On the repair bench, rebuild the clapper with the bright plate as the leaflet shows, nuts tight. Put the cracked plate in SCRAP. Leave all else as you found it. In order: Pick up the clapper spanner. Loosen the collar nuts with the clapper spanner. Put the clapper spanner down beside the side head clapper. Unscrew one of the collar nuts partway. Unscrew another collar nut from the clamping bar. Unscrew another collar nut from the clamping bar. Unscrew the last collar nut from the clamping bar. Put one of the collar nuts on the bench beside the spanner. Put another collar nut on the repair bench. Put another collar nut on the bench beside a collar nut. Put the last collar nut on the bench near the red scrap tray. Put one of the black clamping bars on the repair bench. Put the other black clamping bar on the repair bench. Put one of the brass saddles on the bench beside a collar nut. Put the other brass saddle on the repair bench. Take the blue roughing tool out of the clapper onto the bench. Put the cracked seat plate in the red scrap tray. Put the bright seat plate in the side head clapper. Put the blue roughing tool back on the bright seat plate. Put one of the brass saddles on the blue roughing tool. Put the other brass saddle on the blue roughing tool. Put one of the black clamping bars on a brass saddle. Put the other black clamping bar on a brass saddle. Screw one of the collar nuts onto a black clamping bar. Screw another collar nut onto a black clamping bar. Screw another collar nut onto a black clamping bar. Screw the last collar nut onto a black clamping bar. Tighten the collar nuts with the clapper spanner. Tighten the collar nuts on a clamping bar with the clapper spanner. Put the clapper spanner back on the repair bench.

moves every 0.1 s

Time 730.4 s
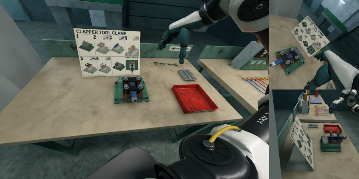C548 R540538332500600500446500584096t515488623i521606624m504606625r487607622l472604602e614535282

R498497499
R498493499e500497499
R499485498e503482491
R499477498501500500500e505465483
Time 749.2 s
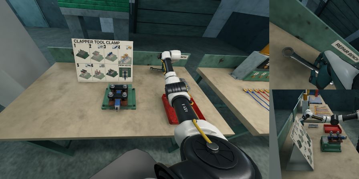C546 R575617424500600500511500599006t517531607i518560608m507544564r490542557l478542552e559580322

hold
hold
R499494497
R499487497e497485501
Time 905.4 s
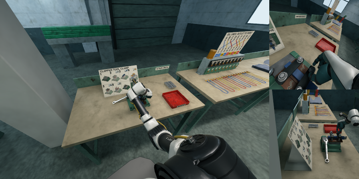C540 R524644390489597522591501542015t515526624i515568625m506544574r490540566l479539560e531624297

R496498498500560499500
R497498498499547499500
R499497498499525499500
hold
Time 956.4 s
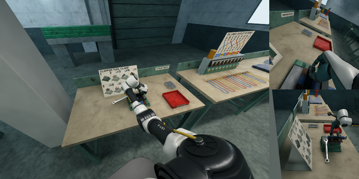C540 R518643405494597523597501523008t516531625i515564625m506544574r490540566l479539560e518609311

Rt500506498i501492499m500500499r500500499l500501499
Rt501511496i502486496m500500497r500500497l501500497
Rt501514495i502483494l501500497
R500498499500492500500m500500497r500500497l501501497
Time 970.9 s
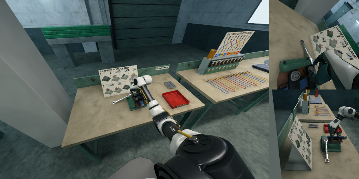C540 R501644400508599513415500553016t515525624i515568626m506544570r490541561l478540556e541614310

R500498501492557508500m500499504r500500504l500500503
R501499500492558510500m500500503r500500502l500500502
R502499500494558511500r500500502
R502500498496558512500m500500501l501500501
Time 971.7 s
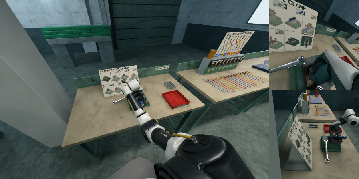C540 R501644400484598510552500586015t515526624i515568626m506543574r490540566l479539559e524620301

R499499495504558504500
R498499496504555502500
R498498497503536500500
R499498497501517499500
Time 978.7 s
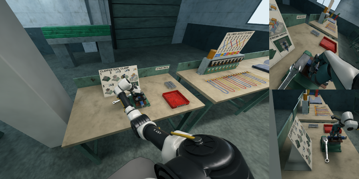C540 R501644400491597522592500540012t515528624i515566626m506543574r490540566l479540559e511613304

Rt500503501i500495500
Rt500503501i500494500
Rt500504500i500499500
Rt500506500
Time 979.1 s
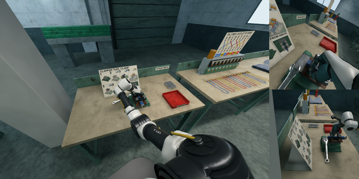C540 R501644400491597522592500540007t515531625i515563626m506543574r490540566l479540559e510613304

Rt500502499i500496499
Rt501507498i502489497m500500499r500500499
Rt501512496i503484495m500500497r500500497l500500498
Rt501516495i503481494
R499498498500498500500m500500497r500500497l501500497
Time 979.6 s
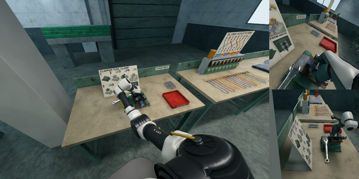C540 R501644400491597522592500540005t515532624i515561626m506543572r490540563l479540557e510613304

R500498499499480499500m500500497r500500497
R500498500497459498500m500500497r500500497l501500498
R501498501496445496500t502515495m500500497r500500497l500500498
R500498501495441494500
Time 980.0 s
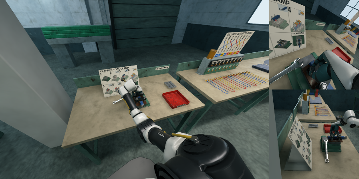C540 R502644400485598511558500582005t515532624i515561626m506544568r490540560l479540554e519619301

R499498501496440491500m500500497r500501497l500500498
R497498501497440489500
R497498500499441487500m500500497l500501498
R497498498502441486500
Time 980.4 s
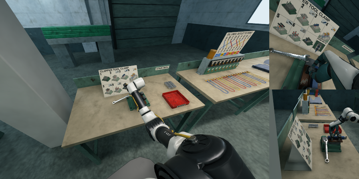C540 R501644400498600500481500598005t515532624i515560626m506544565r490541557l479540552e530619303

R497498497505441487500m500501498r499501499
R498498497507441489500
R499498496508441491500m500501498r500501499l500501499
R500498496508443493500
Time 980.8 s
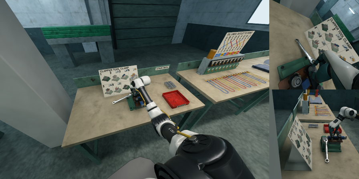C540 R501644400509599513417500555006t516532624i515560626m507545563r490542556l478541551e539616308

R501498497508444496500
R502498497506445498500t501517494i503484494r499502499
R502498498504451500500
R501498499502459501500
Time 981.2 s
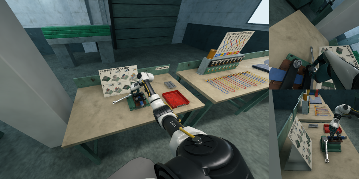C540 R501644400498597524401501488006t516532624i516560626m507545562r490543556l478542551e541607316

R501498499501465500500
R501498499500469500500
R500498499500479500500
Rt498516495
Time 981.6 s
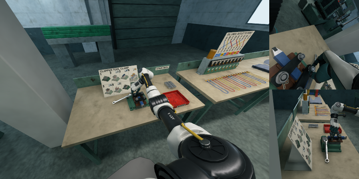C540 R501644400489597522411500455006t517532624i516560626m507545562r489543556l478542551e534594325

R500498498500498499500
hold
hold
R499498499500505499500t499509497i501491497
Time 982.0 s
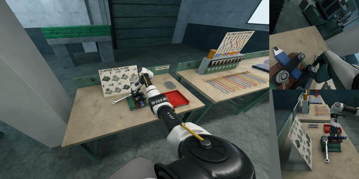C540 R501644400489597522411500454006t516532624i516560626m507545562r489543556l478542551e533593325

R499498499500512500500t500501500i500499500
R499498499500524499500t500498500i500502500
R499498498499533499500t500497500i499504500
R498498497499539500500t500494500i500507500m500500502r500499502l500499501
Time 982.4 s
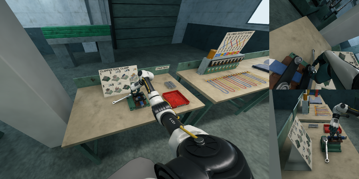C540 R501643400496597523402501480010t516529624i516563626m507545562r489543556l478542551e539603319

R498498498497546501500t499495500i499506500m500499505r500498504l501498503
R498499499496552501500t499498500i500503500m500499508r501497505l501498506
R498498500493555503500m500498508r500499506l500499503
R498498500492557505500m500500505r500500504l500500502
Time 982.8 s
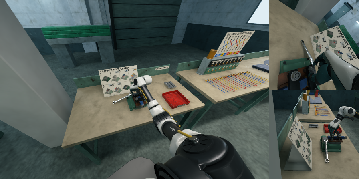C540 R501643400508599515410500544016t516525624i516568626m507543570r490540561l478539556e541614310

R500498501492558508500m500500503r500501503l500500502
R501499501493558509500m500500502r500500502
R502499500494558511500r500500502
R502499499496558512500l501500502
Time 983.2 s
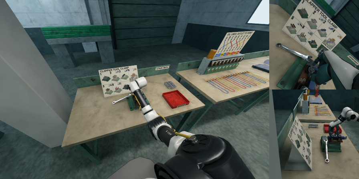C540 R501643400498600500477500597015t516525624i516568626m507543573r490541565l478539558e533619304

R502500498499557512500m500501501r500499501
R502499497502558512500
R501499496504557510500
R500499495504558508500
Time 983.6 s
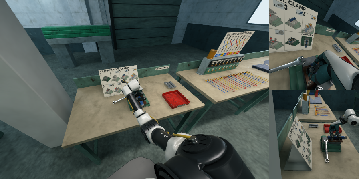C540 R501643400484598510552500585015t516526624i516568626m507544574r490540566l479539559e524620301

R499500496504558505500
R498499497504554502500
R498498497502537500500
hold
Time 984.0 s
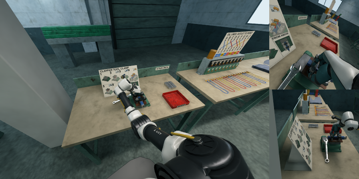C540 R502643400490597523592500540015t516526624i516568626m507544574r490540566l479539559e511614304

hold
hold
hold
Rt500505500i500494500
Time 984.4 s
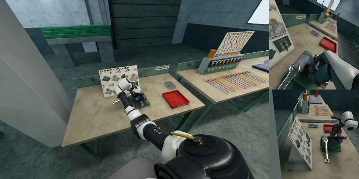C540 R502643399491597522592500540015t516526624i516568626m507544574r490540566l479539559e510613304

hold
Rt500505500i500493500
Rt499504500i500493500
Rt499504500i500498499
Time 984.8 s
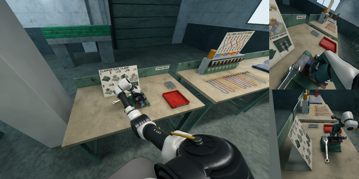C540 R502643400491597522592499540007t515531625i515562627m507544574r490540566l479539559e510613304

Rt500501500i501495499
R499499498t501506498i502489497m500500499
Rt501512496i502483495m500500497r500500497l500500497
Rt501516495i503480493
Rm500500497r500500497
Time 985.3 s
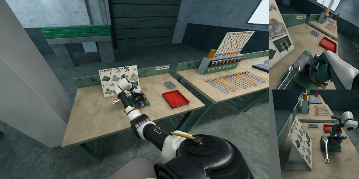C540 R502643399491597522592499540005t516532624i515561626m507544572r490540563l479539557e510613304

R499498499499488500500m500500497r500500497l501501498
R500499500498467499500m500500497l501501498
R500498500496449497500m500500497r500500497l501501498
R500498501495442495500m500500497r500500497l500500498
